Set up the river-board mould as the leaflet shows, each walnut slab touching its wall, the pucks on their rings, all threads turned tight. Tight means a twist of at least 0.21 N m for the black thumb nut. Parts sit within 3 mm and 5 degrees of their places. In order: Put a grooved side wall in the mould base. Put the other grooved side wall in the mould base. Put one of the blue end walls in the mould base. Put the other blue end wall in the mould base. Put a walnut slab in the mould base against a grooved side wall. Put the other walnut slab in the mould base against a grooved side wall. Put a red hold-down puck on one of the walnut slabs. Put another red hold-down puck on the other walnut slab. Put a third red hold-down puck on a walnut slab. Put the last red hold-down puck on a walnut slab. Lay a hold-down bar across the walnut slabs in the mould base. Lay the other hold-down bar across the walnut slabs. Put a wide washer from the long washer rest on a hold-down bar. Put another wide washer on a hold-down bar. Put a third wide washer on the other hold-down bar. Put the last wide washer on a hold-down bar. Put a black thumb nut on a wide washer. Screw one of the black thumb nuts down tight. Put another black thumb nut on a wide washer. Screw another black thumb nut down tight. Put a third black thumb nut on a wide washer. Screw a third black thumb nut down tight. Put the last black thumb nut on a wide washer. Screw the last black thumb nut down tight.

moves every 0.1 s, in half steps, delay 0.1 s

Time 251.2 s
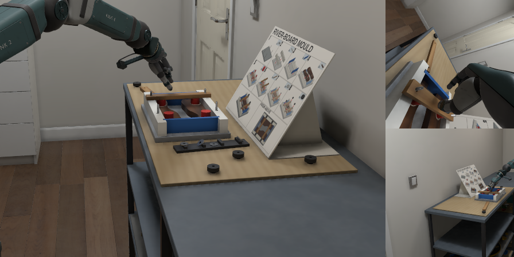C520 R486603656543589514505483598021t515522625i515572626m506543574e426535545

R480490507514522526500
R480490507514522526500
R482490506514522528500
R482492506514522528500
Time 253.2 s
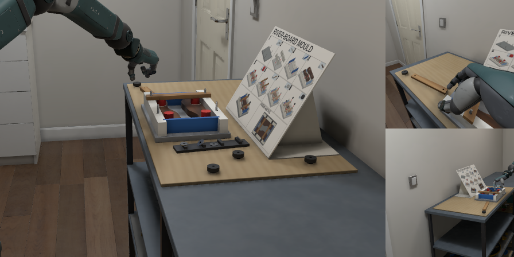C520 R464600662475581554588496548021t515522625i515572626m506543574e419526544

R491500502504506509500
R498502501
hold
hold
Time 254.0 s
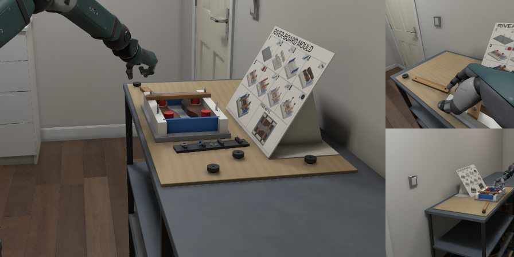C520 R464599663473577557590500543021t515522625i515572626m506543574e419525545

R501506504 B550498462
R504504503 B557498457
R502500500500500502500 B559498457
R500498500 B557498458
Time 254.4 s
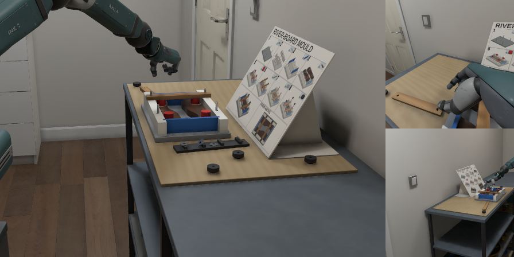C520 R484600675480578560594500533021t515522625i515572626m506543574e425525560

R500500500500500500500 B549498463
B537499473
B522499485
R496496498
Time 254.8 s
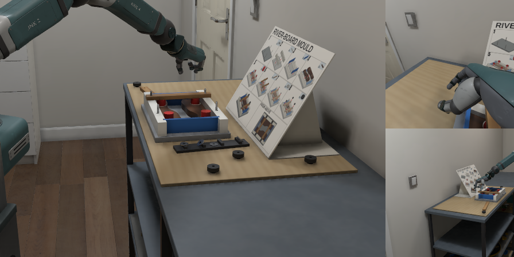C520 R502600684485578561597500523021t515522625i515572626m506543574e434525576

hold
hold
hold
hold
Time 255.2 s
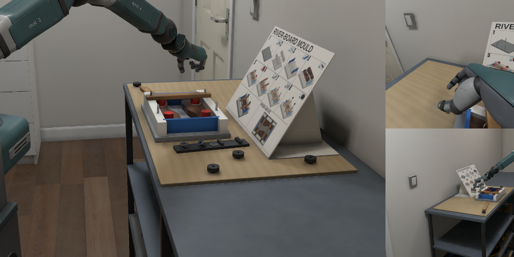C520 R503599684485578561597500523021t515522625i515572626m506543574e435525578

hold
hold
E506501
E527503
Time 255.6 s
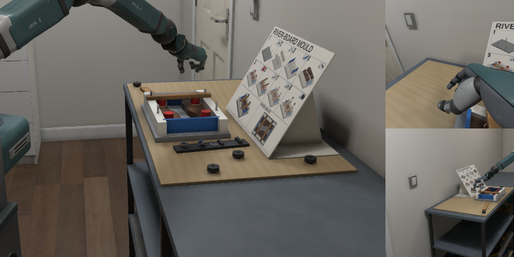C520 R503600684485578561597500523021t515522625i515572626m506543574e435525578

E559506
E594510
E622513
E636514
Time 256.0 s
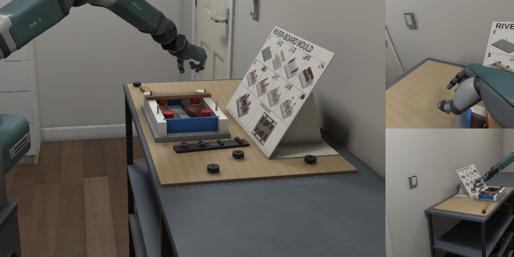C520 R503600684485578561597500523021t515522625i515572626m506543574e435525578

E635514
E618512
E587509
hold
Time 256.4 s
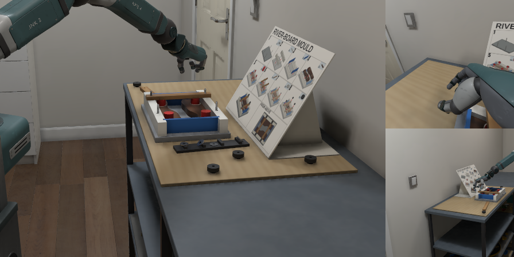C520 R502600685485578561597500523021t515522625i515572626m506543574e435525578

hold
hold
hold
hold
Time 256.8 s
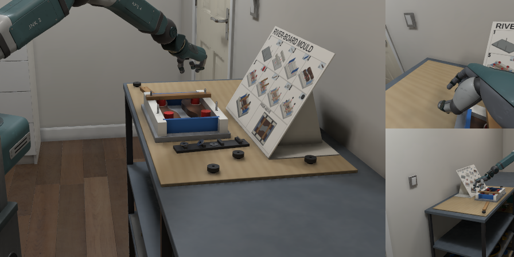C520 R503600684485578561597500523021t515522625i515572626m506543574e435525578

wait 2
R477510512500496500500t500498500i500501500
R451520524500492500500
R426530534500488500500
R414534538500486500500
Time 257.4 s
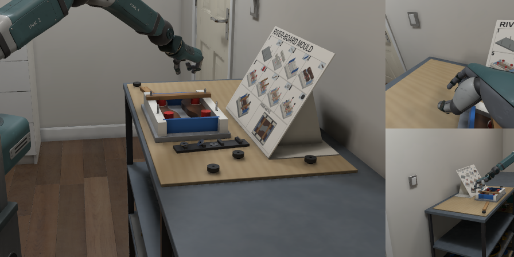C520 R498602687484578561597500526022t515521625i515573626m506543574e433526579

R408538537500486500500
R410536536500486500500
R424530528500488500500
R444520519500492500500
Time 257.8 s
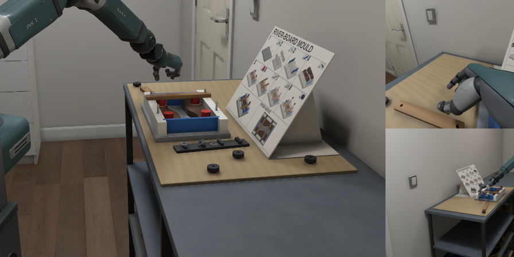C520 R482608693479578559594500534023t515520625i515573626m506544574e427527584

R470512510
R486504505
hold
R500498500500500500500
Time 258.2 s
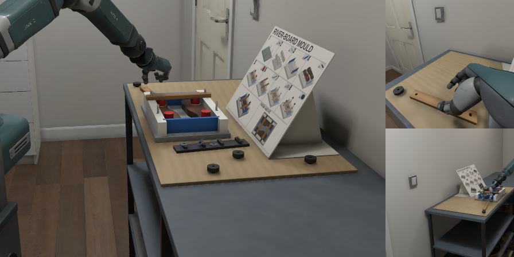C520 R472612697476578558592500539023t515520625i515573626m506544574e425528586

R500500500
R500500500
R496512505
R493532515500498500500
R493548520
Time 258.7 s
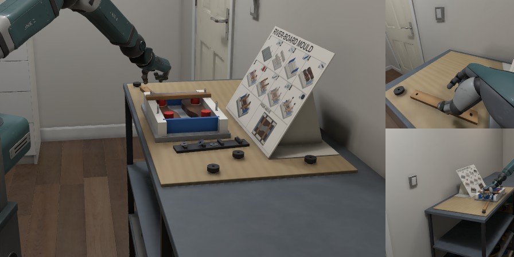C520 R472613697476578558592500539023t515520625i515573626m506544574e425528586

R496548518
R498540511
R499534506
R498524501500500500500
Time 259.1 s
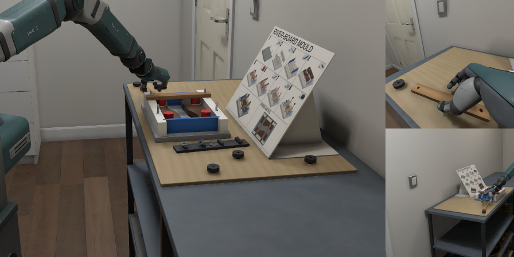C520 R471622700475578558592500540023t515520625i515573626m506544574e425536589

R500514500
R500502500
R500502500
Rt500506500i500494500
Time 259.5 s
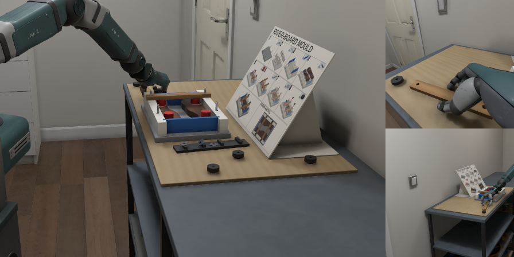C520 R471625701475578558592500540023t515520625i515573626m506544574e426539590

hold
Rt500506500i500493500
Rt500506500i500493500
Rt499506500i500493500
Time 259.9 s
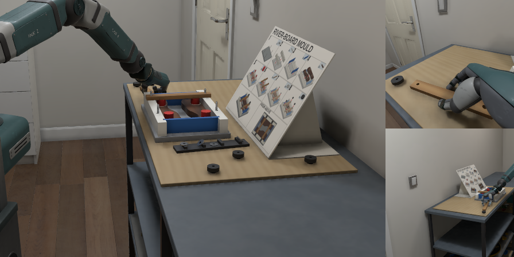C520 R471625701475578558592500540015t516526625i515568626m506544574e425539590

Ri500491499
Rt499502499i500494498
Rt500506498i501491497m500500499
Rt501510497i502488496m500500497
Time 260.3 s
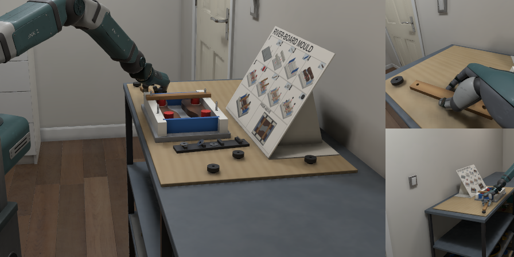C520 R471625701475578558592500540012t515527625i515565626m506544574e426539590

Rt501512497i502487497
Rt500512497m500500497
Rt500511497m500500497
Rm500500497
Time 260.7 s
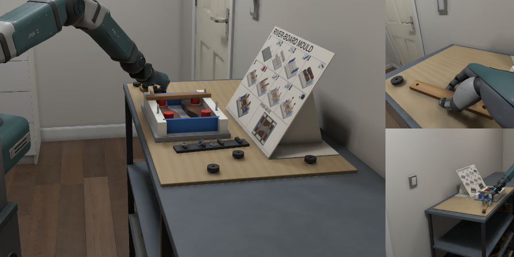C520 R471625701475578558592500540011t516528625i516564626m506544571e426539590

hold
Rm500500497
R498498501
R500484500
R498464497t500510498i501490497m500500497
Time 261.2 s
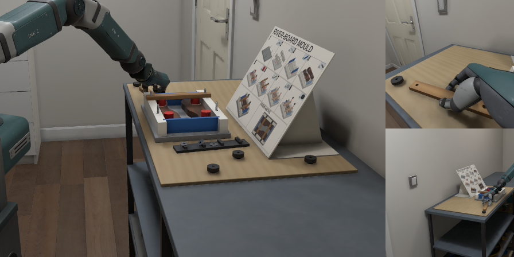C520 R471625701475578558592500540011t515528624i516564626m506544567e426539590

R493442483t501506499i501493498
R488428469i501494498m500501499
R489416454500502500500t501507498
R496414441500504500500t501509498i501493498m500500501
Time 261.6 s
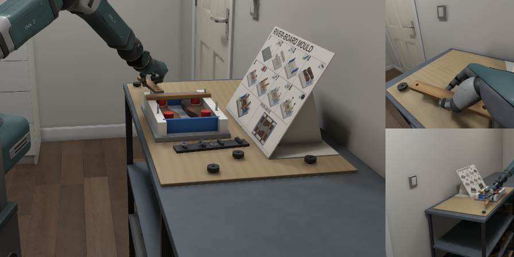C520 R469613696475578558592500540012t515527625i516564626m506544564e424529587

R522430429500508500500i501491498
R552452422500512500500t501510498i501490498m500500499
R573478420498516501500t501511497i501489497
R581492421498516501500t501512497i502488496m500501498
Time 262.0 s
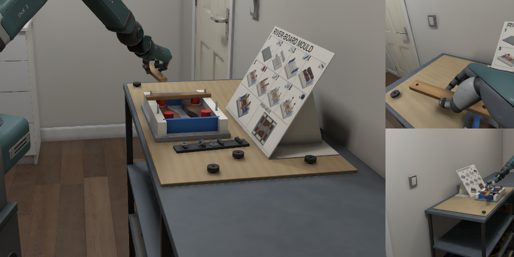C520 R476600682479577560594500533011t516528624i515564626m506544564e423513576

R583500420498518501500t501510498i502489497
R580500417500518500500t500508498i501491497
R579500412500518500500t500505499i500494499
R577500412499518498500t500506499m500499502
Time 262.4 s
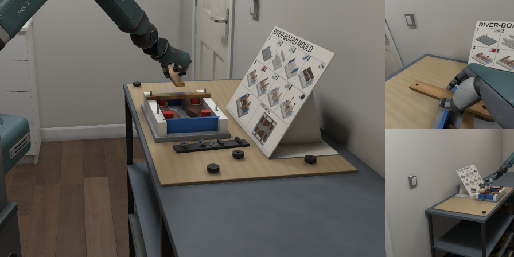C520 R492600665486577562598500521012t515527625i515564626m506545563e428508569

R574500409500518500500m500499503
R569500405500518500500
R567498402500518500500t501506499i501493498m500500502
R564500401500518500500
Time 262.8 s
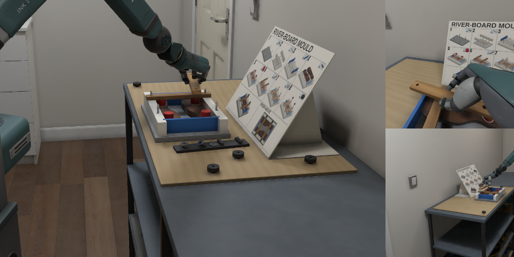C520 R507599646495577563600500508012t515528625i515564626m506544565e432505561

R560500399500518500500
R556502397498518501500
R552500395498520501500
R548500393500520500500
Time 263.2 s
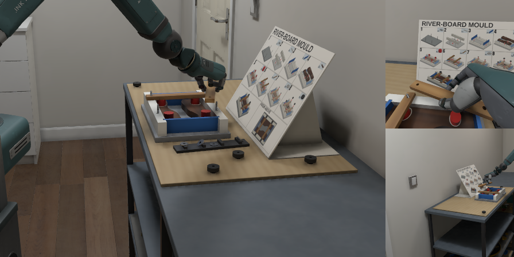C520 R519599626503578563600500494012t516527625i515564626m507544566e436502553

R544500391500520500500
R540500389500520500500
R536500387500520500500
R533500386499520498500
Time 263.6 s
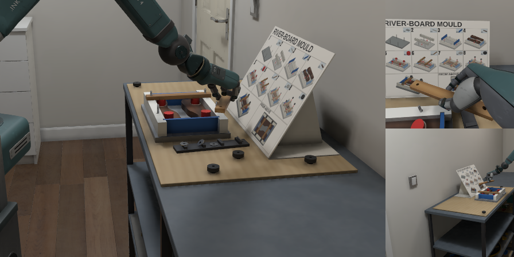C520 R528600603512577562598501480012t516527625i515564626m507544566e438500545

R528500386499520498500
R522500385498520501500
R519498384498520501500t500508498i501493498
R515500385500520500500t500509498i501492498m500500499
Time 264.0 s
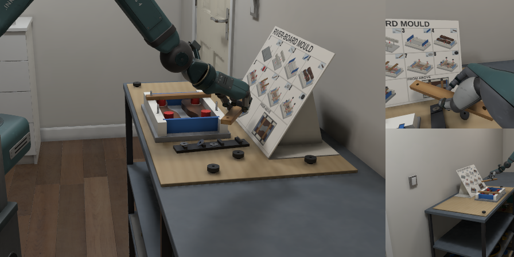C520 R534599580521578560594500466012t516527625i515564626m507544566e438497536

R510502381500522500500t501510498i502491498
R505500382500522500500t501511497i502489497m500501498
R500498381500522500500t501512497i502488497m500501498
R496500386500520500500
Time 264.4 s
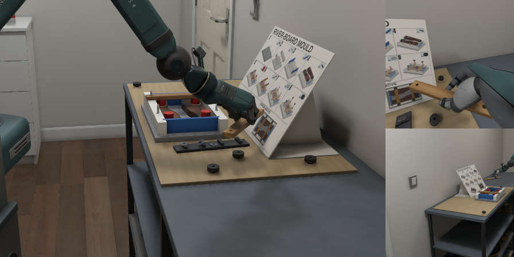C520 R536600557530577556588500452011t515528625i516564626m507545565e437494528

R495500405498518501500m500500499
R495500429498512501500m500500499
R496500461
R498500484500502500500t501508498i501491497
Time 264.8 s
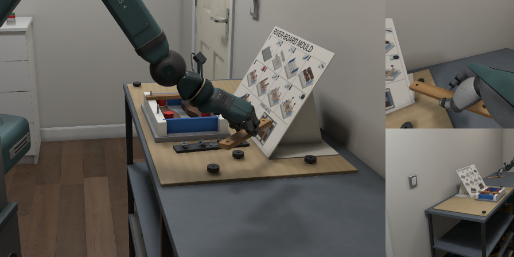C520 R535599539536578552582500443011t515528624i516564626m507545563e435493522

R499500496500502500500t501505499i500494498m500500501
Rm500499502
Rm500499503
R500500500 B505500506
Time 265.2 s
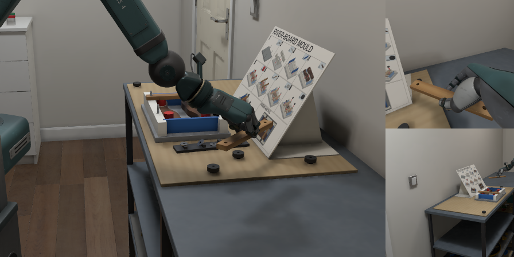C520 R535599538536578552582500442012t516528625i515564626m507545564e435492521

B513500516
B523501532
R499500506 B532502548
B541503562
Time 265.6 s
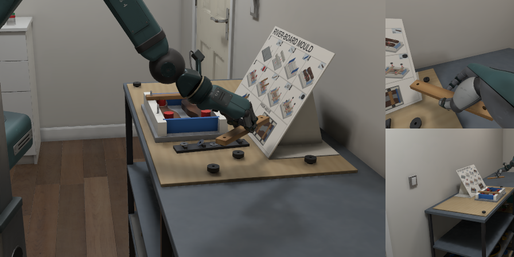C520 R534599546535577553583501444012t516528625i515564626m507544566e435492527

R499500503 B549504570
B555505577
R497500504 B559506582
R498498501499500498500 B562506585
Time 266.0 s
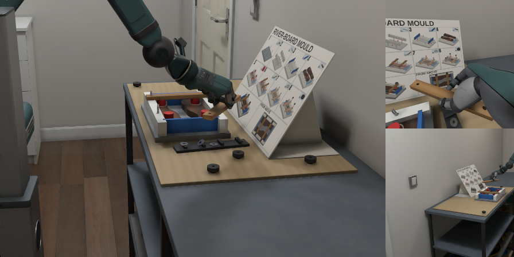C520 R522600598523578559593501462012t516528625i515564626m507544566e430492554

R498498501 B565507585
R498500501500500500500 B565507584
B564507582
B561506576
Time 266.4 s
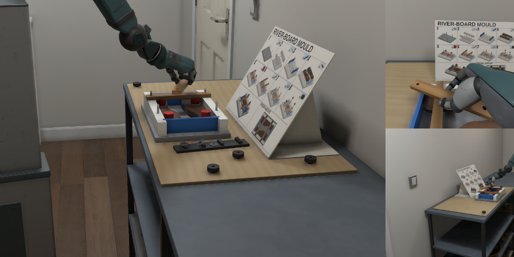C520 R494600654508578563599500486012t516528625i515564626m507544566e416492589

R500498498 B557506569
B551505562
B544504552
R502498496 B536503540
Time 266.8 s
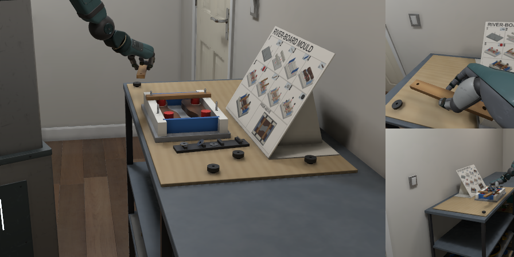C520 R460600696496578563600500507012t516528625i515564626m507544566e396492617

B527503530
B517502519
B508502508
R502500498 B504502498
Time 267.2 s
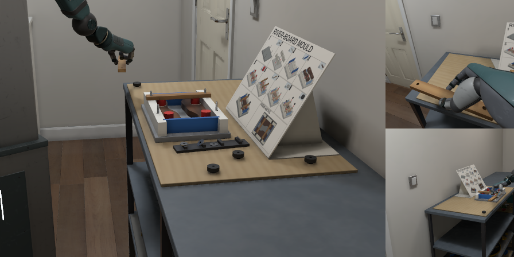C520 R444600710491578562599500515012t516528625i515564626m507544566e384492629

R502500498 B507502490
B513502481
B519502470
R500500500500500500500 B525501458
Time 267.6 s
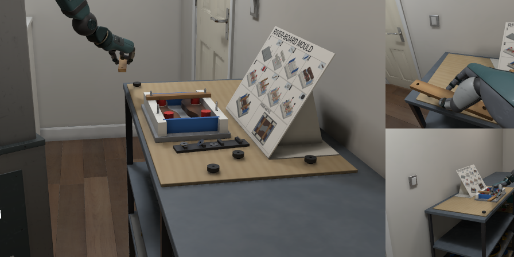C520 R445600711492578563599500512012t516528625i515564626m507544566e383492631

B531500446
B536499435
R500500502 B540498427
R502500500 B545497422
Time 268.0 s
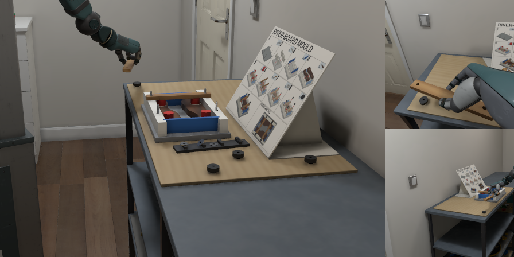C520 R452600710500578563600500500012t516528625i515564626m507544566e381492638

R502500498 B549496417
Rt500506499m500500501 B552496413
B555495410
B558494408
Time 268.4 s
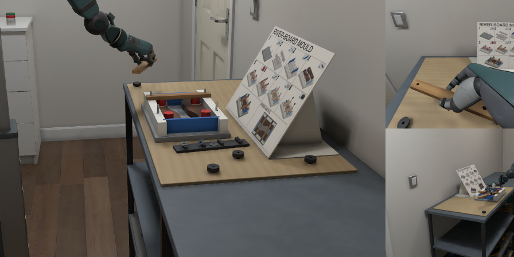C520 R466600705514578562598500478012t516527625i515564626m507544566e381492649

R502500499500500500500 B559494406
B560493407
R502500499 B561493408
B561493410
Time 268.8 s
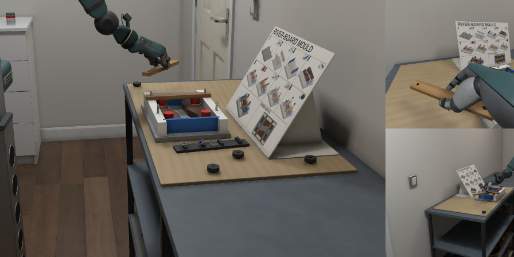C520 R480599694529578556589500454012t515527625i515564626m507544566e383492662

B560493413
B557493417
B555494422
R500500500 B553494427
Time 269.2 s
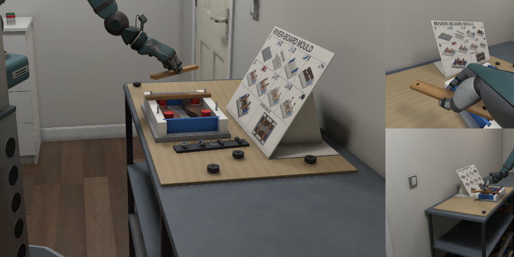C520 R491600681542578547574500433012t515527625i515564626m507544566e389492675

B550495432
B546495437
B542496444
B537496451
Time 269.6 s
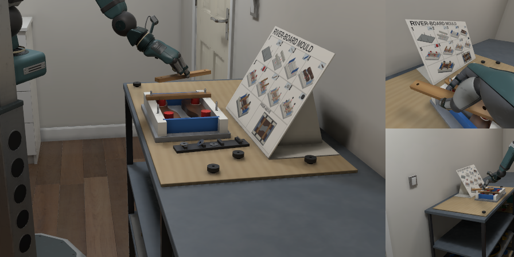C520 R498600670551578537559500419012t515527625i515564626m507544566e397492684

R500500500 B532497458
B526497467
R500498500 B521498476
B515498484
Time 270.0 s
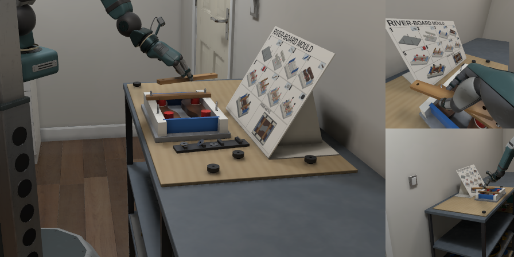C520 R500600663555578531549500413012t515527625i515564626m507544566e403492690

R499500502 B509498491
hold
R498500499
hold
